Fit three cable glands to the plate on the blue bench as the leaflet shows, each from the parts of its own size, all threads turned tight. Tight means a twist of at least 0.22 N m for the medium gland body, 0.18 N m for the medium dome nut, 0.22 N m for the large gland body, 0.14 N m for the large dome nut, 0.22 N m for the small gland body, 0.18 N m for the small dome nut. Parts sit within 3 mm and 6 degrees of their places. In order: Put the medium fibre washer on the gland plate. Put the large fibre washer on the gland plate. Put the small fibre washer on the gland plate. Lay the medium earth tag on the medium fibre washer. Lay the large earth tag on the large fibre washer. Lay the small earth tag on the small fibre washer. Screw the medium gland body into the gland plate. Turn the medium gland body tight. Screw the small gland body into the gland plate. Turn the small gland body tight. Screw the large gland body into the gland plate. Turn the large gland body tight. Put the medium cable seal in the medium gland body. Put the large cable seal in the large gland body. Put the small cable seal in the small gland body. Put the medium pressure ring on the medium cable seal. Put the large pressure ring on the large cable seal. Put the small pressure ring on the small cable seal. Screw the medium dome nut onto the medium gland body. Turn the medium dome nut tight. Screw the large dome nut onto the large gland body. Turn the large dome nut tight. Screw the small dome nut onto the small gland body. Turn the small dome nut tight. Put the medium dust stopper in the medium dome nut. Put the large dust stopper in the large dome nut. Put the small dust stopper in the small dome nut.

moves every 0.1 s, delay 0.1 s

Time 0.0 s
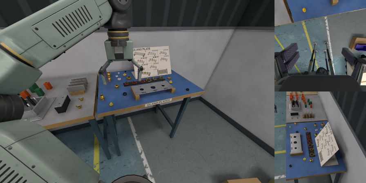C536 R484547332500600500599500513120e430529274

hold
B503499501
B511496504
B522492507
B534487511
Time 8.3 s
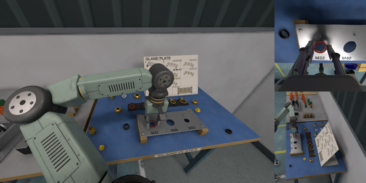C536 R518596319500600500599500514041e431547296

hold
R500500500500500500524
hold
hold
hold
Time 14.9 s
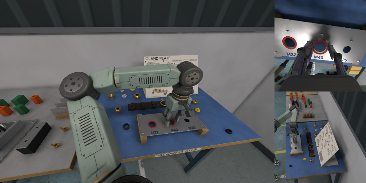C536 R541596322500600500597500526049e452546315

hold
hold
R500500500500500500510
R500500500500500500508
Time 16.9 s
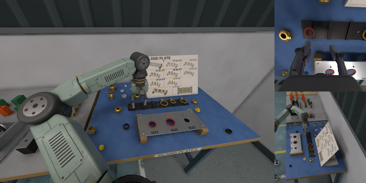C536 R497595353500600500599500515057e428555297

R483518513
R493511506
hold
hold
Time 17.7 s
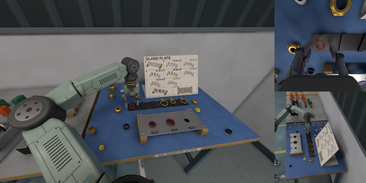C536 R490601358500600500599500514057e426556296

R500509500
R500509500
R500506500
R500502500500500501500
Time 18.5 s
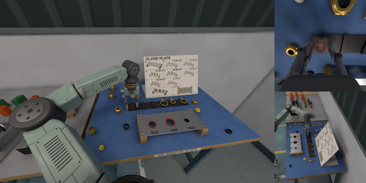C536 R490605358499600500599500514050e426558296

hold
hold
hold
hold
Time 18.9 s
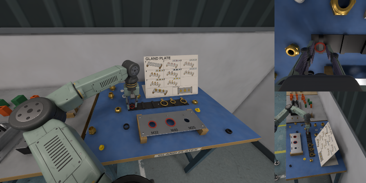C536 R490605358500600500599500514034e426558296

R500496500
R500487500500500500495
R506479497
R518474492
R531477486
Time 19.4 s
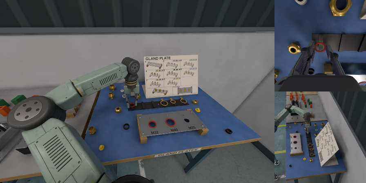C536 R492598357500600501599500514034e428554297

R541485482
R546493479
R550496478
R550497478
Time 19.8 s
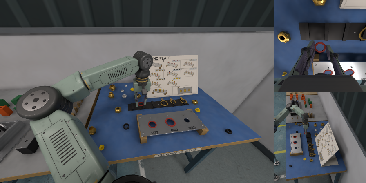C536 R509593349499600501599501514034e436548303

R550497478
R549498478e528496522
R549498478e530502525
R549498478499500499500
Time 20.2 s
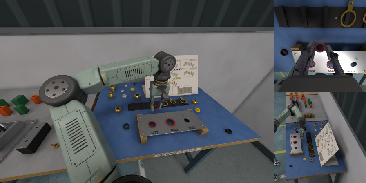C536 R533591339499600501599501514034e448545312

R548498478
R548498478e539504524
R549499478e542507524
R545503481
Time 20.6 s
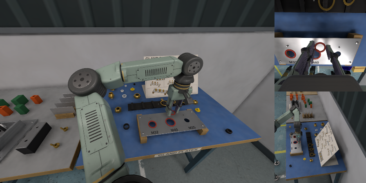C536 R553591330499600500599501514034e465545321

R536508484
R524508489
R510505496
hold
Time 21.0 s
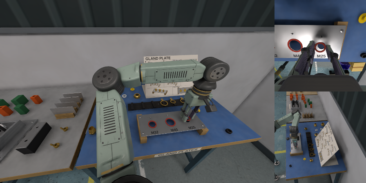C536 R564593325499600500599501514034e474544324

hold
R500500500
R500502500
R500505500
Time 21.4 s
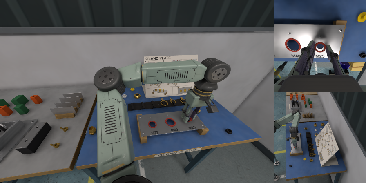C536 R564593325500600500599500514034e474545324

R499507501
R499506501
R500504500
R500502500
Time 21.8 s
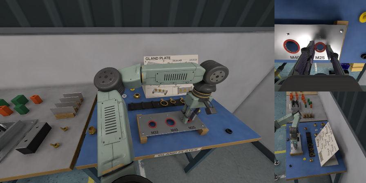C536 R563596325500600500599500514034e474546325

hold
hold
hold
R500500500500500500523
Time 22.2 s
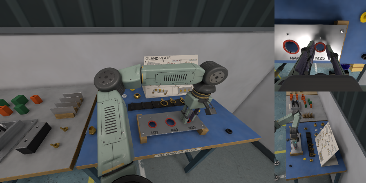C536 R563596325500600500599500514034e474546325

hold
hold
hold
hold
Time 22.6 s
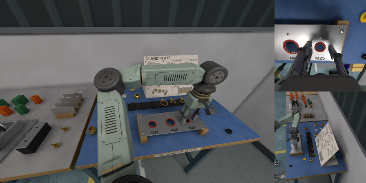C536 R563596325500600500599500514057e474546325

hold
R500496500
R500488500
R503485509
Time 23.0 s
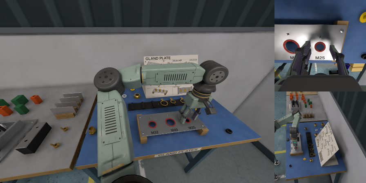C536 R563594325500600500599500514057e474545325

R510487525
R516493540
R518500548
R519505553
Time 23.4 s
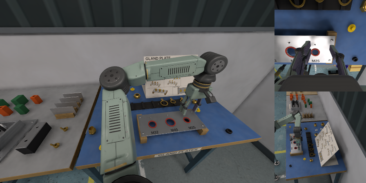C536 R569590339500600499599500514057e481546327

R520507555
R520509553
R520512552
R517517546
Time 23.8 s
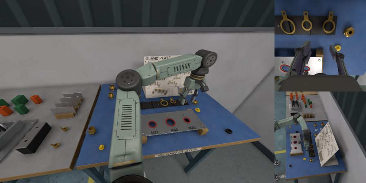C536 R577594362500600499599501514057e495551330

R513523534
R507520521
R503510509
R501503502
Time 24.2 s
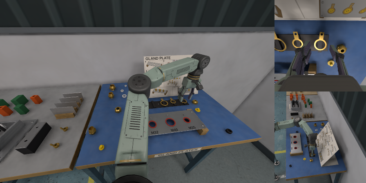C536 R580601372500600499599500514057e501555332

hold
hold
R500504499
R499508499
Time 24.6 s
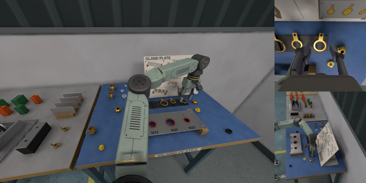C536 R581602372500600500599500514057e501556332

R499509499500500499500
R500508500
hold
hold
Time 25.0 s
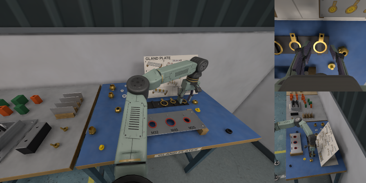C536 R580605371501600500599499514057e500557332

hold
R500500500500500500481
hold
hold
hold
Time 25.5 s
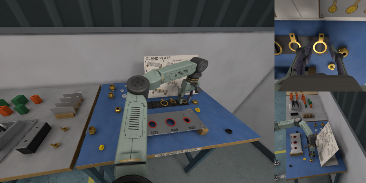C536 R580605371501600500599499514047e500557332

hold
hold
R500499500
R500491500500500501495
R498482498
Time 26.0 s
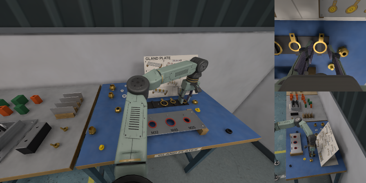C536 R580604371501600500599500514041e500557332

R490475491
R479474483500499500500
R468480475500498499500
R462489468500497500500
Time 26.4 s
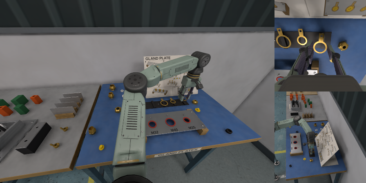C536 R575595367500600501599500515041e491551330

R458495465
R457496464499498501500
R457497464498498500500e452493484
R457497464498498500500
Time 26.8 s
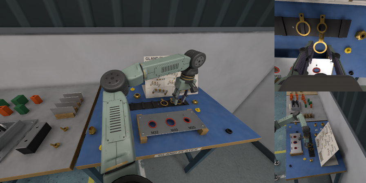C536 R558592352500600502598499518041e470548325

R457497464499498500500
R458497465499497501500
R458498465
R457498464499498501500
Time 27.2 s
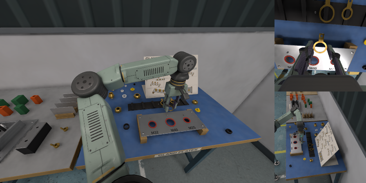C536 R540591338500600501598499521041e451547315

R456499464499498500500
R458500465499497500500
R466505471
R474509478
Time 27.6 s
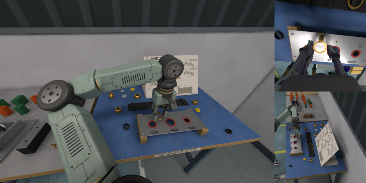C536 R523591323501600502597499525041e435550303

R486507488
R495503496
hold
hold
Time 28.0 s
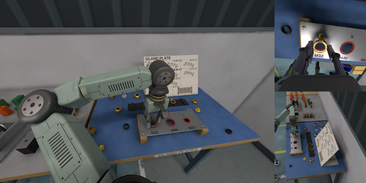C536 R517593319500600501597500525041e431552300

R500503501
R500506501499499500500
R500506500
R501505500
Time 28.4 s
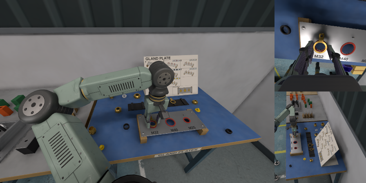C536 R517595319500600500597500525041e431553300

hold
R500501500
hold
hold
R500500500500500500524
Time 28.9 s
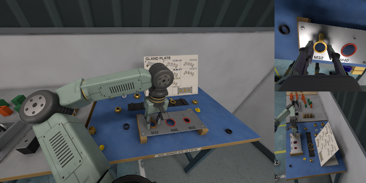C536 R518596319500600500597500525041e431553301

hold
hold
hold
hold
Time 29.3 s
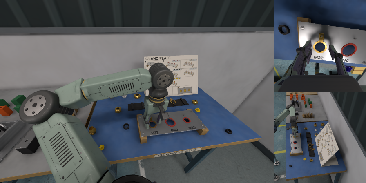C536 R518596319500600500597500525060e431553301

hold
R500499500
R500492500
R501485502
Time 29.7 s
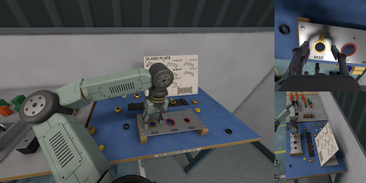C536 R517594319500600500597500525065e431553300

R508485513
R516490527e519488514
R522496538e526490521
R524501543
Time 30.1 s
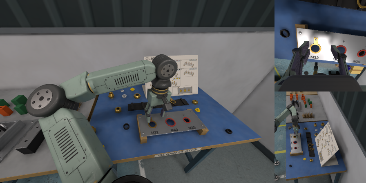C536 R523590328500600499597500525065e438549306

R526505545501499500500
R526507545
R526507545501499500500
R526508545
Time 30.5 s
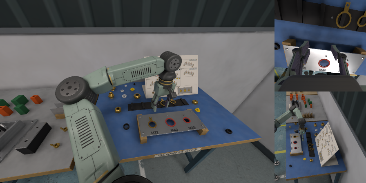C536 R534592347499600499596501527065e451549316

R526511545
R524515541
R519519533
R512521522
